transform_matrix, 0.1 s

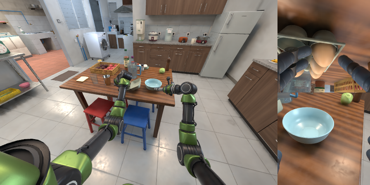R 772 -35 132, 86 26 -44, 38 -90 21, 126, tips 0 -75 146, 12 74 147, -12 74 147. L 805 355 54, 58 13 -81, -22 98 1, 42, tips 0 31 145, 12 -26 146, -12 -31 147. Head 13 38. Camera 119 21 555, 77 18 -61, 23 -97 0
right matrix: 0.337 0.385 0.859 0.772 0.353 -0.898 0.264 -0.035 0.873 0.214 -0.438 0.132; gripper: 0.126; thumb: 0.000 -0.075 0.146; index: 0.012 0.074 0.147; middle: -0.012 0.074 0.147
left matrix: -0.788 -0.215 0.577 0.805 -0.169 0.976 0.134 0.355 -0.592 0.008 -0.806 0.054; gripper: 0.042; thumb: 0.000 0.031 0.145; index: 0.012 -0.026 0.146; middle: -0.012 -0.031 0.147
head: 0.234 0.657

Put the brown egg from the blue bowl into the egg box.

right matrix: 0.337 0.385 0.859 0.772 0.353 -0.898 0.264 -0.035 0.873 0.214 -0.439 0.132
left matrix: -0.788 -0.215 0.577 0.806 -0.168 0.976 0.134 0.355 -0.592 0.009 -0.806 0.053; gripper: 0.046; index: 0.012 -0.033 0.147
